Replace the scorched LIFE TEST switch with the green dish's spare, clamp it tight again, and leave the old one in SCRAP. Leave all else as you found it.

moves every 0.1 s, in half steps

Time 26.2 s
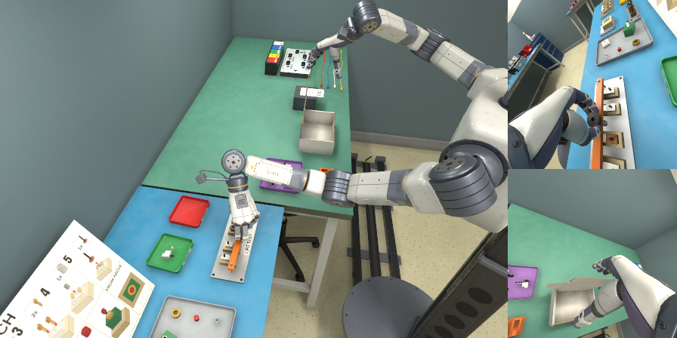C542 R558626521500600500424500565096t515488623i521606624m504606625r487607622l472604602e649609535 L488703405500600501471499596022t514473624i524437624m506435625r490457556l478458551e562669419

L502498499497428499500t501494499i499502500m499503499e456414544
L503498501498462501500t500501500i499498500m499499500
L502498499498494501500t500503500i499497500m499497500
L501500497500524500500t499505499i499496499m500496499e519526494
L501500496501564502500e544570474
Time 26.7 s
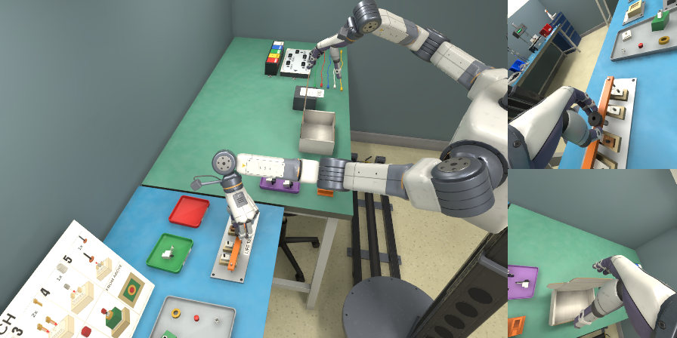C542 R559626521500600500424500565096t515488623i521606624m504606625r487607622l472604602e649609535 L488703406500600500452500588031t514477624i523431625m506430625r490457556l478458551e557660424

L498500494501596502500t500502500e561606443
L499500498500614500500i500499500m500498500r500502503l500500502e558618410
L499500498500616500500i501498501r500502506l500501504e543610378
L503502501500616500500r500501504l501502506e533590368
L503504501500618500500r500500502l500501503
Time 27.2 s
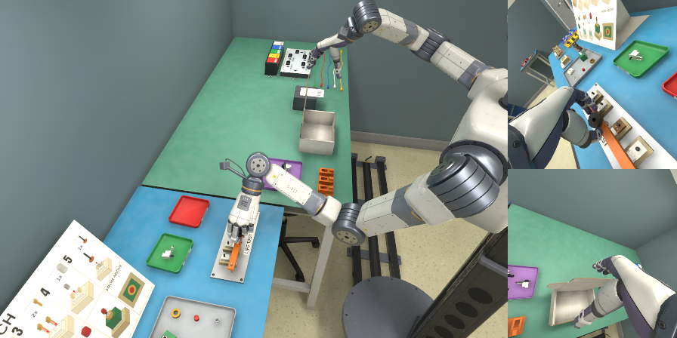C542 R559626521500600500424500565096t515488623i521606624m504606625r487607622l472604602e649609535 L488703405500600500539500592035t514478624i524429625m506428625r490459561l478460555e570686400

L501502502500616500500i500499500m501500500r500500502l500500502e535550397
L497498499501614502500l500500502e516536378
L497498497501612502500r500500502e489518343
L499498496502614499500r500500502e481502344
L499498496502616499500r500500502l501500501
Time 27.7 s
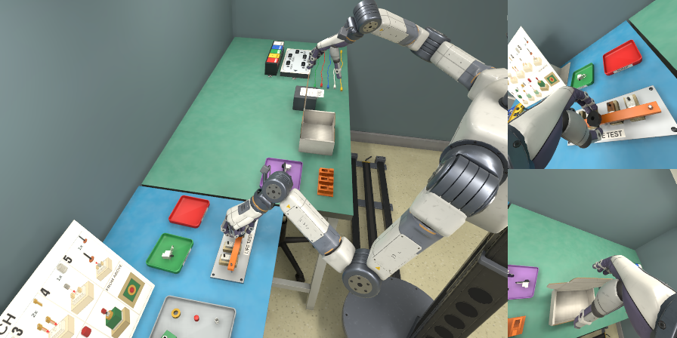C542 R559626520500600500424500565096t515488623i521606624m504606625r487607622l472604602e649609535 L489703406501600499600499501036t514478624i524428625m507428625r490459564l478460558e572694366

L497498497502616499500r500500502
L497496497502612499500r500500502l500501501
L495496497504614499500l500501501
L494496496504614499500
L492494494504606501500t501496500i500504500m500504500e442452459
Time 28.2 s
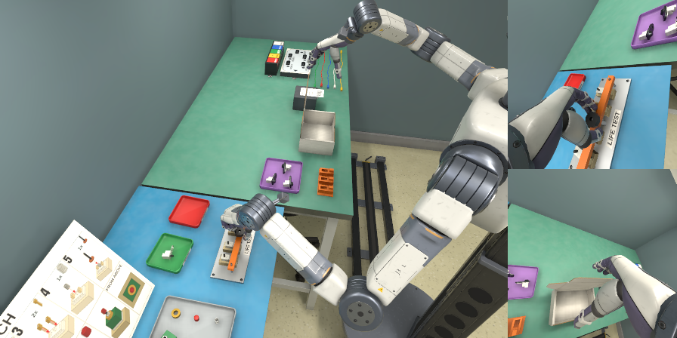C542 R559626521500600500424500565096t515488623i521606624m504606625r487607622l472604602e649609535 L489703405500600498552498414035t515478624i524428625m507428625r490459566l479461560e563685342

L492494496504574501500
L494496500504540501500i500504500m500504500
L497496499502504499500t500497500i500504500m500504500
L497496499500474500500t500501500i500499500m499500500
L499498498500434500500t501484496i499507498m499507497r500500498l500500498
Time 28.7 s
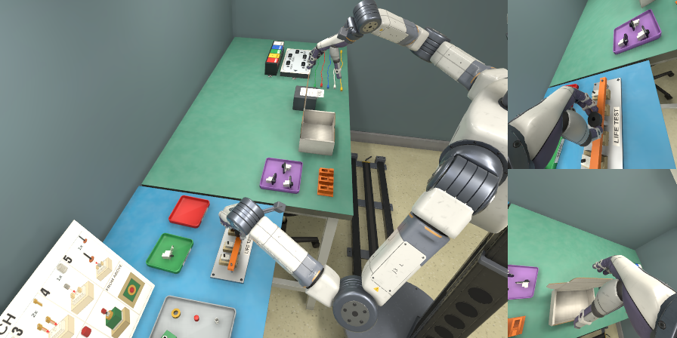C542 R559626521500600500424500565096t515488623i521606624m504606625r487607622l472604602e649609535 L488703405500600499540500409028t515475624i524433625m506433625r490459566l479461560e558681340

L500500500500402500500t503469489i498514495m499514494r500500497l501500497e554542528
L501498502500386500500t505460482i497520493m499518492r500500497
L499498503500382500500t507458479i497522492m500520491r500500497l501499497
L498498501501384502500t508455475i497525490m500522489r500500497e535538596
L498498501499384503500t508454473m499522488r500500497l500500498
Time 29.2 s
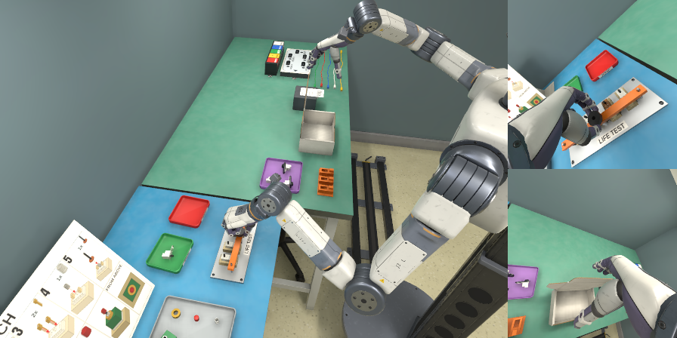C542 R559626520500600500424500565096t515488623i521606624m504606625r487607622l472604602e649609535 L489703405500600501599500485021t514471623i524435625m506435624r490459561l479460555e570692354

L499498503498384501500t508458477i497522491m498520490r500500497l500500498
L496498501498382501500t507463482i496520493m502516493l500500498
L494498502500384500500t507468486i496517494m505508497r500499497l500499498e482486614
L495498504500384500500t506474490i496514496m503506498l500499498
L492498503498384501500t505479493i496512497m502504499
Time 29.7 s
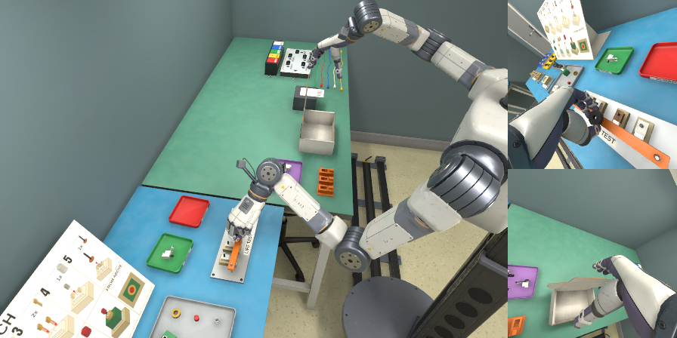C542 R559626521500600500424500565096t515488623i521606624m504606625r487607622l472604602e649609535 L489703405500600501563499578020t513471623i526433625m505437623r490459557l478459552e570692383

L490498501498384501500t505484495i497510497m502503499r500499499l500499499e474444634
L489498499498382501500t505486496i497508498m501501500e482422658
L493498498500382500500t508486496i498506498m501500500r499499499e474396654
L493498498498386501500t509483496i498508498m501501500r499499499e455380623
L493500498497394499500t507486497i498506498e441376588
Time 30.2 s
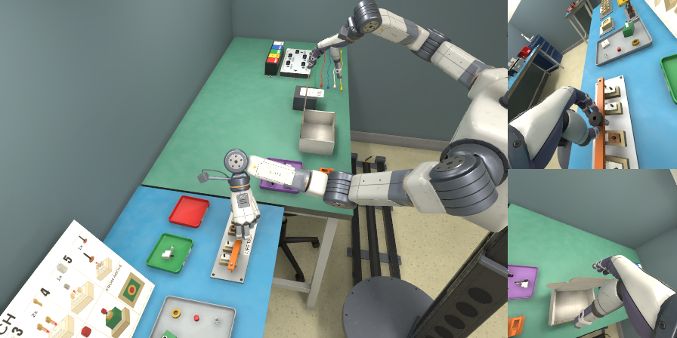C542 R559626521500600500424500565096t515488623i521606624m504606625r487607622l472604602e649609535 L489703406500600501464499593023t512473624i524434625m505437624r490458556l478458551e563670418

L494498500497424499500t502495499i499502499m500501500r501500500e449406549
L495498497498458501500t499501500i500499500m500499500
L496498495500492500500t499504500i500498500m500497500
L496498495500520500500t500505500i500496500m500495500e511518494
L497500497500560500500t504505500i500495500m501493500r500501504l500502504e539560478
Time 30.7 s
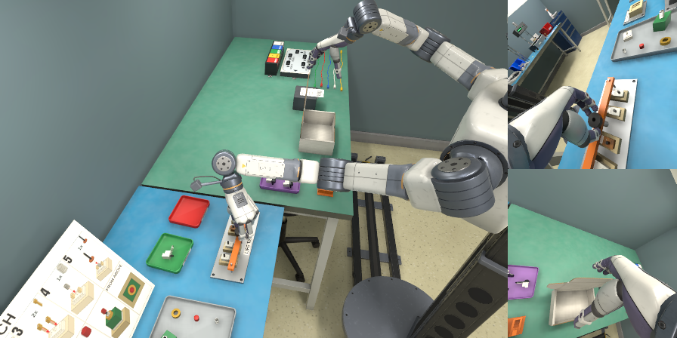C542 R559626521500600500424500565096t515488623i521606624m504606625r487607622l472604602e649609535 L488702405500600500451500587032t510478624i524430625m505432624r491458556l478459551e557660424

L497502499500594500500t505503500i500497500m501495501r499501504l500501503e559598450
L500500500500610500500t503501500r499501507l501501506e558614417
L500498500500616500500l501501504e546612381
L501500504500618500500i499500500r500501505l501501504e535594368
L501502504500618500500t501499500r500500502l500500502
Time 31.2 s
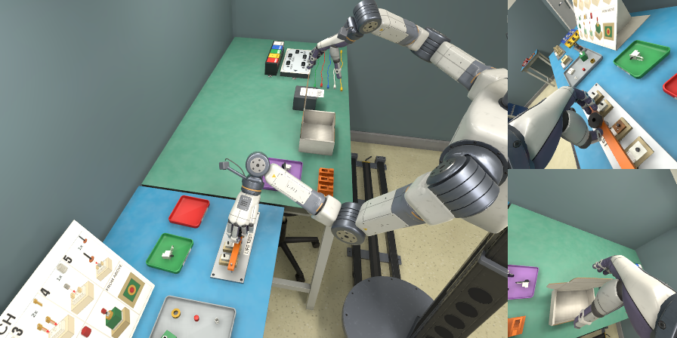C542 R559626520500600500424500565096t515488623i521606624m504606625r487607622l472604602e649609535 L488703405500600500547500588037t514479624i524428625m506428625r490460565l479461559e570686401

L501502502502614499500r500500502l500500501e536550401
L500498500501614502500e519538382
L497496497501612502500e491522343
L497500497502614499500e480504342
L499500496502614499500
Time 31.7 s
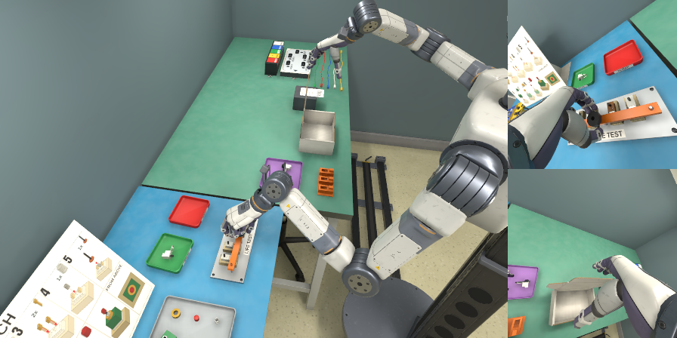C542 R559626520500600500424500565096t515488623i521606624m504606625r487607622l472604602e649609535 L489703406501600499600499503036t515479624i523428625m506428625r490460566l479461559e572694367

L497498499502614499500
L497496499502612499500
L495496497504612499500
L494496496504614499500
L492494494504606501500t500496500i500504500m500504500e441450457
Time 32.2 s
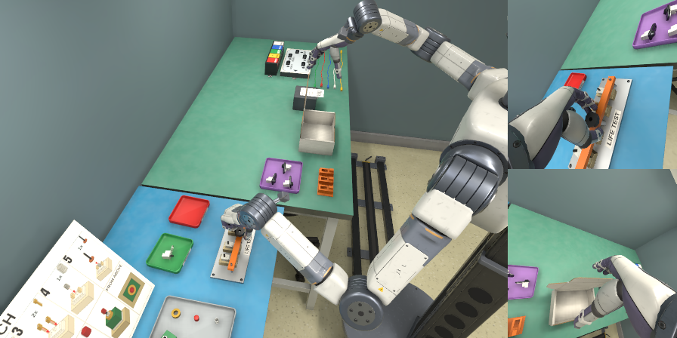C542 R559626521500600500424500565096t515488623i521606624m504606625r487607622l472604602e649609535 L489703406500600498553498415036t515479624i523428625m506428625r490460566l479461559e563685342

L490494495504578501500e454464484
L493494498504544501500i500504500m500504500
L496496499502518499500t500497500i500504500m500504500
Lt500502500i500504500m500504500
L497498499500500500500t501491498i500503499m500504498r500500499
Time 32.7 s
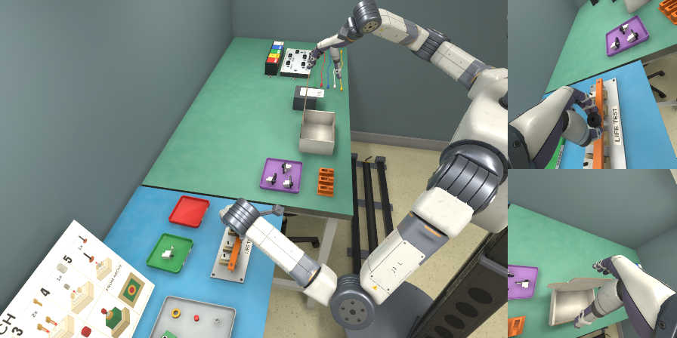C542 R559626521500600500424500565096t515488623i521606624m504606625r487607622l472604602e649609535 L489703406500600500526500403027t515476624i524434625m506434625r490460566l479461559e556680340

L497498499t503469490i498512496m500513494r500500497l500500498
L497498499500498500500t506453477i497522491m499522489
L497498499500488500500t507451472i497525489m499524487r500500497l501500497
L498498501500472500500t507451471i496528488m499526487r500500497
L501498502500438500500t506454474i495526489m501523488r500500497l501499498
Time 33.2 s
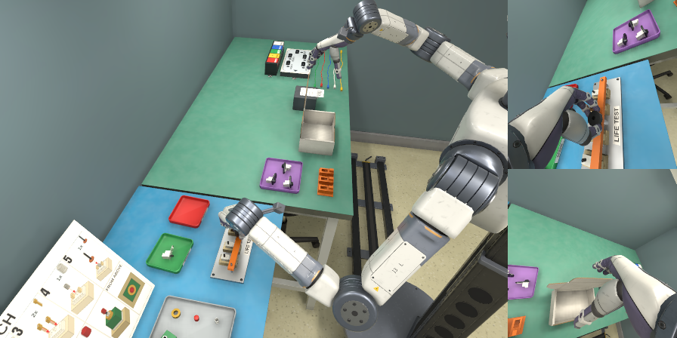C542 R558626521500600500424500565096t515488623i521606624m504606625r487607622l472604602e649609535 L488703405500600500539499408021t515472624i528436624m506436624r490460562l479461556e558681340

L501498502500406500500t505459479i493521492m500520491r500500497l501499498e553542526
L501498502501386502500t505465485i495518494m500516494r500500497l500500498
L498498501500384500500t502473490i500515496m502511496l500500498
L499498503500384500500t500481494i499511497m502508497r500499497l500500498
L499500503498384501500t499487497i499508498m501505498l500499498
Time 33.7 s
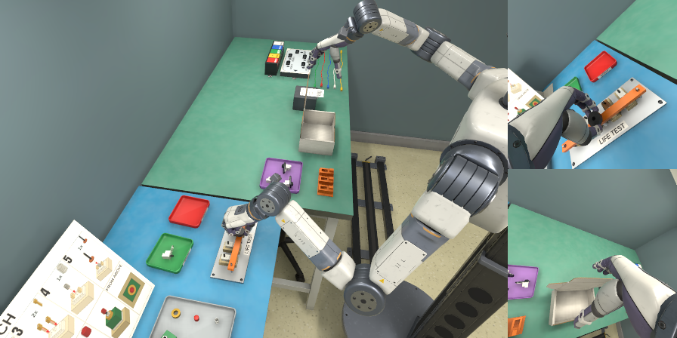C542 R559626521500600500424500565096t515488623i521606624m504606625r487607622l472604602e649609535 L488703405501600500599499483023t515473624i524435625m505436625r490459558l479460552e570691353

L498500501498382501500t499490498i499505499m501503499
L500500500498384501500t500491498m501503499r500499499l500499499
L500500500498384501500t502490498l500499499
L500500500498384501500t503486496i498507498m500506498r499499499
L500500500500384500500t503481494i498509497m500508497r499499499
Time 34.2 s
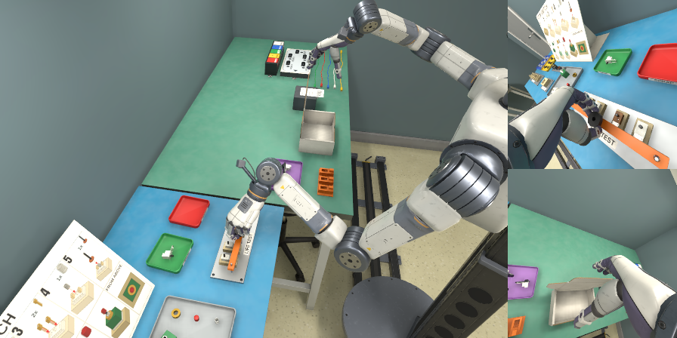C542 R559626521500600500424500565096t515488623i521606624m504606625r487607622l472604602e649609535 L488703405500600501564499577024t514474624i524435625m506435625r490458556l478458551e570691383

L497498499500384500500t504479494i498510497e474450629
L497498499499382498500t504474492i498512496m499510496r500499500e481426654
L497498499497382499500t505470489i498513495m499511495e474400654
L497498499497388499500i498512496m500511496e460384625
L500498500497394499500t505477493i499509497m500508497e446378590
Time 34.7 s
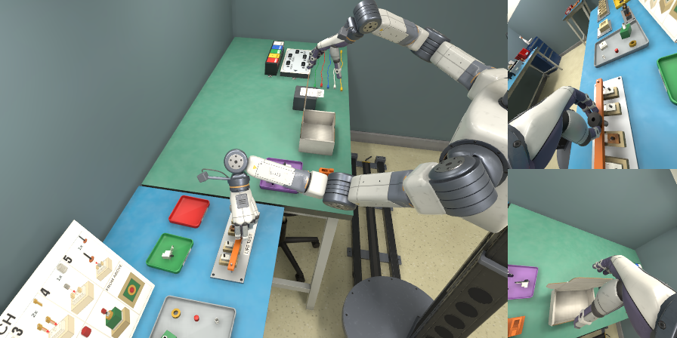C542 R559626521500600500424500565096t515488623i521606624m504606625r487607622l472604602e649609535 L488703405500600501466499594023t512474624i524436625m506436625r490457556l478458551e563671418

L500498500497420499500t502491498i499504499m500503499e452402552
L500498500497454499500t500501500i500499500m499500500e468442524
L500498500500488500500t500504500i500497500m500498500
L500498500500516500500t501505500i500495500m500496500e511518494
L499500498500556500500t502504500i500493500m500493500r500500503l500501501e538562476
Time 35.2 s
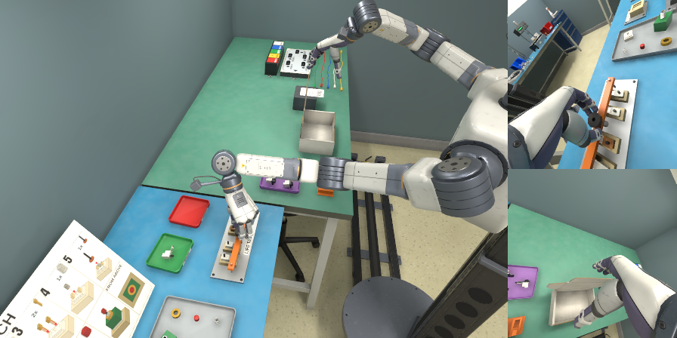C542 R559626521500600500424500565096t515488623i521606624m504606625r487607622l472604602e649609535 L488702405500600500449500586032t513479624i524432625m506432625r490457556l478458551e557659424

L499502498500592500500t502502500i500495500m501494500r500502506l501502505e559600450
L500502500500612500500t502500500r500501504l500501504e562616420
L501498502500614500500t501499500m500499500r500503504l501501506e546610387
L501500504500616500500r500501505e529596361
L501502504500616500500r500501503l501501504e521574358
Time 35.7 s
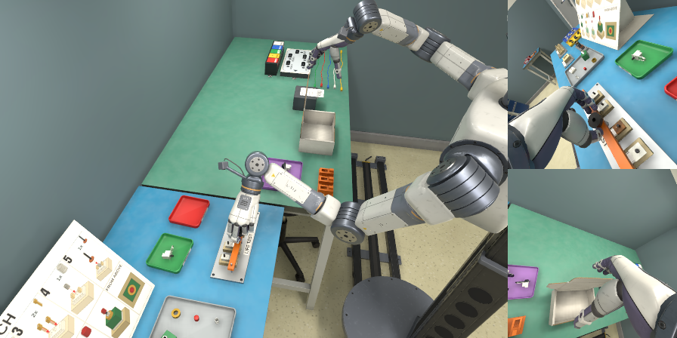C542 R559626521500600500424500565096t515488623i521606624m504606625r487607622l472604602e649609535 L488702405500600500536500593037t515479624i524428625m506427625r490460563l479461558e569686401

L501502502500614500500r500500502
L500498500502614499500r500500501l500500501e517534376
L499498498502614499500e502520364
L499498496502614499500
L497500497502614499500e491496381
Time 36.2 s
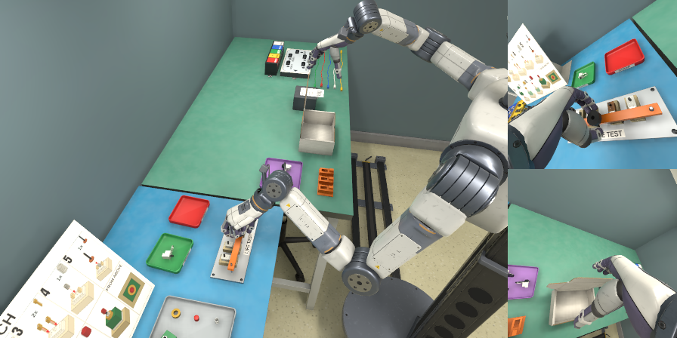C542 R559626520500600500424500565096t515488623i521606624m504606625r487607622l472604602e649609535 L489703406501600499600499505036t515479624i524428625m506427625r490460566l479461560e572694368

L496498499503614501500
L495496497503614501500
L495496497504614499500
L494496496504614499500e447452431
L492496496504610501500t500496500i500504500m500504500
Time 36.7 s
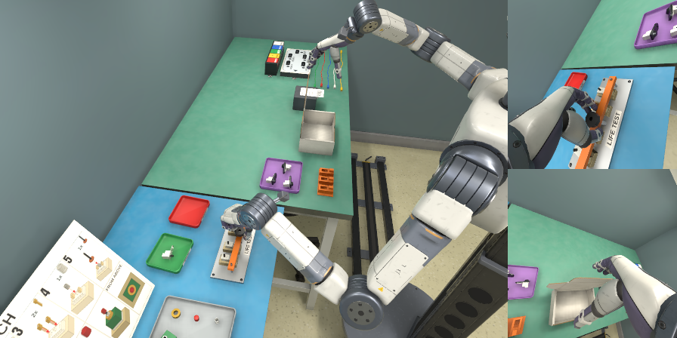C542 R559626520500600500424500565096t515488623i521606624m504606625r487607622l472604602e649609535 L489703406500600498555498416036t515479624i524428625m506427625r490460566l479461560e563686343

L492494496504580501500t500495500m500505500
L492494496502546499500i500504500m500505500
L495494497502510499500t500496500i500504500m500505500
L497496499502482499500t500496500i500504500m501500500
L497498499500442500500t501493498i499503499m500504498e535528511
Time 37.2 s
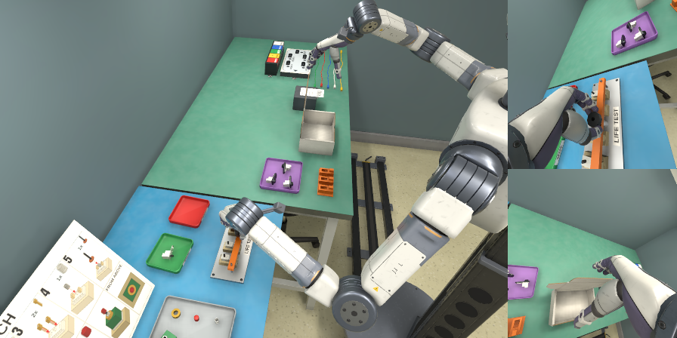C542 R559626521500600500424500565096t515488623i521606624m504606625r487607622l472604602e649609535 L488703405500600500538499407027t514474625i524433625m506432626r490460566l479461560e558681340

L497498499500406500500t503471490i498512496m500514494r500500498l500500498
L500498500500388500500t507456477i497522491m499522489r500500497l501500497e557548548
L498498501501384502500t508453474i497525490m499523489r500500497
L499496503501382502500i496526490m498524489r500500497l501499497
L499496503498382501500t508458478i495523491m498522490r500500497
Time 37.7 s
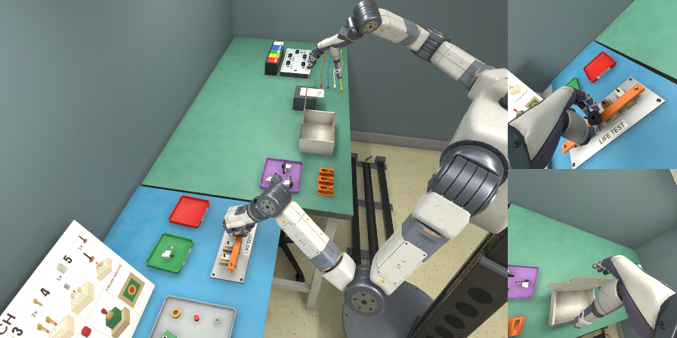C542 R559626521500600500424500565096t515488623i521606624m504606625r487607622l472604602e649609535 L489703405501600501598499481019t513470623i526434625m501437624r490460562l479460556e570692353

L496496501498382501500t508462482i495520493m501518492r500500497l500500498
L496498501498382501500t506469487i496517495m504512496r500499497l500500498
L497498503498384501500t505476491i496512496m501509497l500500498
L496498501498384501500t504483495i497509497m501505498r500499497l500499498
L496498501498382501500t503488497i498507498m501503499l500499498
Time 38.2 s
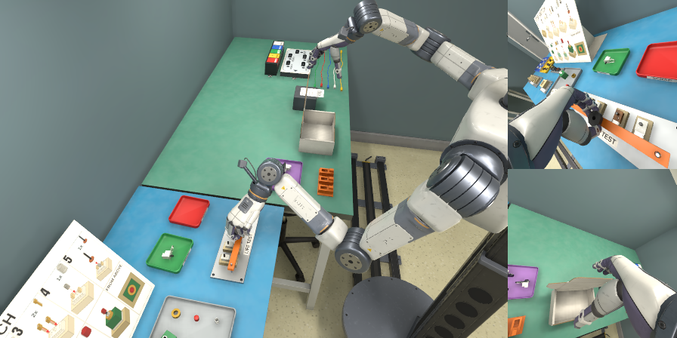C542 R559626521500600500424500565096t515488623i521606624m504606625r487607622l472604602e649609535 L489703405500600501566499575022t514472624i524434625m506436625r490459557l479460552e570692382

L494496500500382500500t503491498i498505499m501501500r500499498e473450627
L493496498500382500500t504489497i498506498m500502499l500499499e479428651
L496498499498382501500t505483495i499507498m500504498r499498499e477402656
L497498499497386499500t506477493i499507498m500506498e462382629
L497498499497390499500t505477493i499508498m500507498e444374597
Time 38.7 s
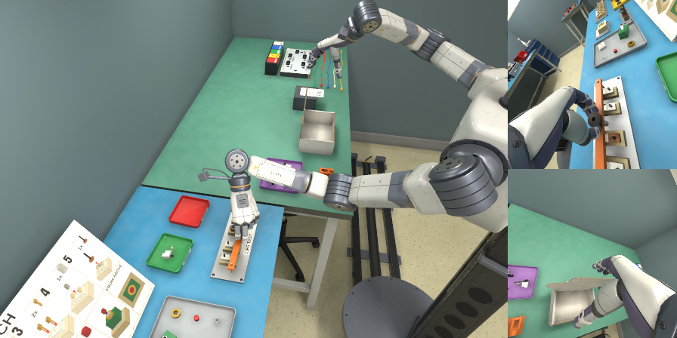C542 R559626521500600500424500565096t515488623i521606624m504606625r487607622l472604602e649609535 L489703405500600501468499595023t514473624i523435625m506436625r490457556l478458551e563672417

L498498501497416499500t502491498i499504499m500503499r500501500e452398557
L498498501498450501500t500502500i500499500m500499500r501501500e466438524
L499498498500484500500t500504500i500498500m500497500
L499498498500514500500t501505500i500496500m500496500e508514497
L498498501500554500500t502504500i500495500m500494500r500501502l501502502e536558481
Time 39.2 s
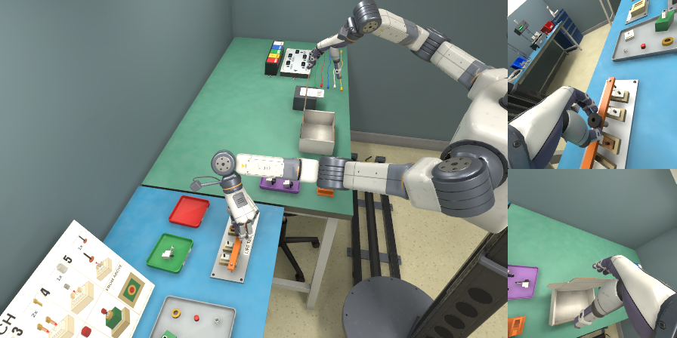C542 R559626520500600500424500565096t515488623i521606624m504606625r487607622l472604602e649609535 L488702405500600500445500583030t513478624i523433625m506433625r491458556l478458551e557659425

L498500501500590500500i500496500r500501506l501502503e557596455
L500500500500610500500t501500500r499501505l500502505e562614422
L502500499500614500500i500499500l500501504e549612388
L503500501500616500500i500499500r500500502e532598363
L501502502500618500500r500500502l501500502e521578356
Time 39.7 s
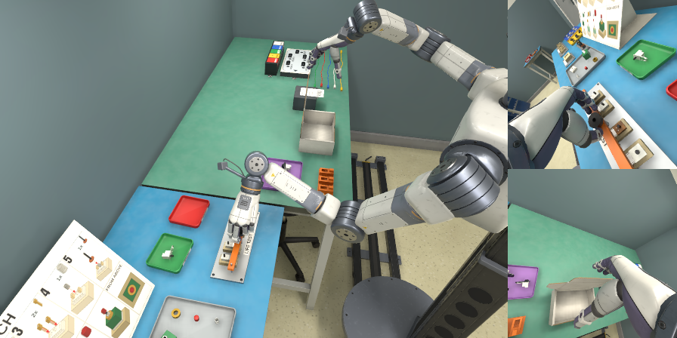C542 R559626521500600500424500565096t515488623i521606624m504606625r487607622l472604602e649609535 L488702405500600500544500590036t514479624i523428625m506428625r490459562l478461557e569685402

L501502502500614500500r500500502e523554374
L501500502500614500500r500500502l500500502
L498498501502614499500r500500502e505522372
L497498499502614499500r500500502e491508362
L496498495502614499500
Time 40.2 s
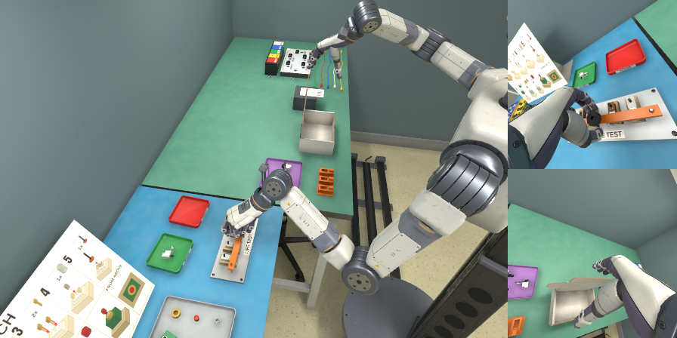C542 R559626521500600500424500565096t515488623i521606624m504606625r487607622l472604602e649609535 L489703406501600498600499507036t514479624i523428625m506428625r490459565l478461559e572694368

L497496497504614501500
L495496497504612501500
L495496497503614501500
L494496496502614499500
L492496496504612499500t501497500i500502500m500503500e439448451
